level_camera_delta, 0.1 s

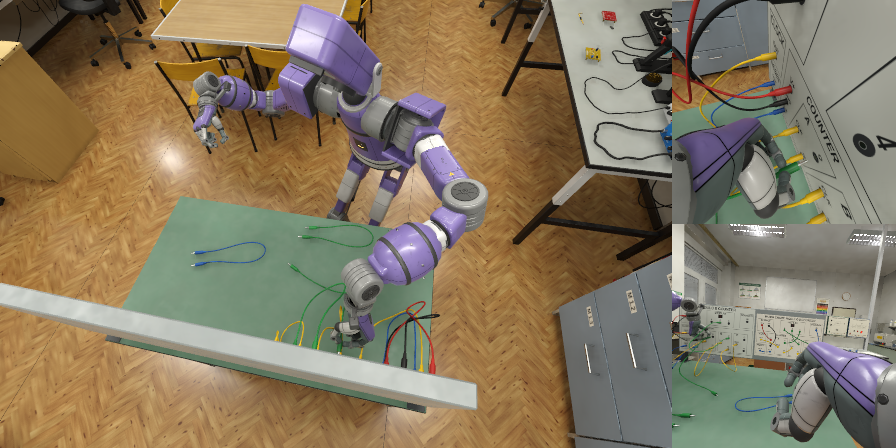R -423 787 753, 37 75 -55, -36 -42 -83, 9, tips 18 30 106, 18 65 108, 6 43 74, -10 40 66. L -26 819 126, -67 68 -29, -74 -64 20, 1, tips 18 -34 107, 19 -55 108, 7 -46 62, -11 -44 55. Base. Camera 1018, -4 87 49, 100 4 0

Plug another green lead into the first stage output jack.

R500500500500500500499t500500500i500500500m500500500r500500500 L500500498501502500499t500489494i503513491m500500500r500500501 B500500500
